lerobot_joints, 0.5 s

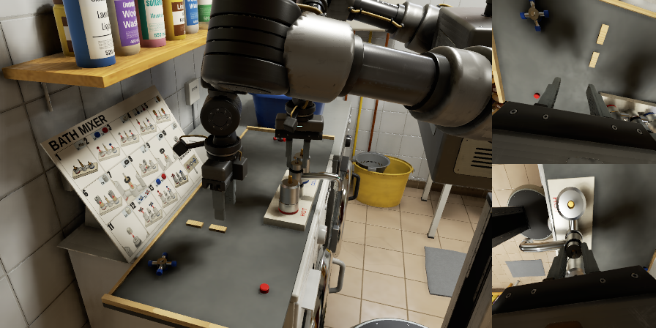R joints 109 -3 -109 110 -65 11 103, 408 11 976, 0 0 -100, 99 16 0, 27. L joints 108 30 -117 106 -68 10 -16, 516 235 968, 0 0 -100, 0 -100 0, 50. Torso joints 756. Base. Camera 275 831 1407, 27 -84 -47, -95 -31 -1
{"right_j1.pos": 108.6, "right_j2.pos": -3.3, "right_j3.pos": -109.0, "right_j4.pos": 110.0, "right_j5.pos": -64.8, "right_j6.pos": 10.6, "right_j7.pos": 103.1, "right_grip.pos": 25, "left_j1.pos": 107.7, "left_j2.pos": 30.2, "left_j3.pos": -117.2, "left_j4.pos": 106.0, "left_j5.pos": -68.3, "left_j6.pos": 9.6, "left_j7.pos": -16.2, "left_grip.pos": 46, "t1.pos": 756.0, "forward.pos": 0.0, "left.pos": 0.0, "turn_left.pos": 0.0}

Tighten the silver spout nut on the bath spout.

{"right_j1.pos": 108.0, "right_j2.pos": -3.0, "right_j3.pos": -108.1, "right_j4.pos": 109.8, "right_j5.pos": -66.1, "right_j6.pos": 10.6, "right_j7.pos": 121.5, "right_grip.pos": 17, "left_j1.pos": 107.7, "left_j2.pos": 30.1, "left_j3.pos": -117.2, "left_j4.pos": 106.0, "left_j5.pos": -68.4, "left_j6.pos": 9.7, "left_j7.pos": -16.2, "left_grip.pos": 46, "t1.pos": 756.0, "forward.pos": 0.0, "left.pos": 0.0, "turn_left.pos": 0.0}
